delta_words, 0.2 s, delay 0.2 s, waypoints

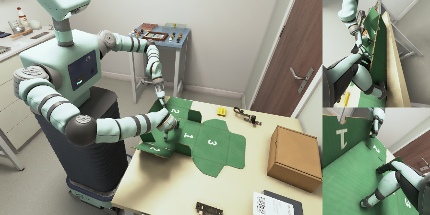R 52 664 620, 3 100 2, 51 -3 86, 81, tips 13 -10 102, 18 89 104, 3 90 105. L 13 647 804, 18 98 -7, -25 11 96, 29, tips 13 -11 91, 13 -68 91, 5 -37 63. Base. Camera 677, 1 63 77, 100 -1 0

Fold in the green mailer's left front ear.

R down 16 near 1 tipnear 1 tipleft 1 close 8t501504501i500500500m499494503 L right 30 up 10 near 30 tipnear 1 cw 9 tipleft 5 close 1t499500500i500500500m500500500 B500501500
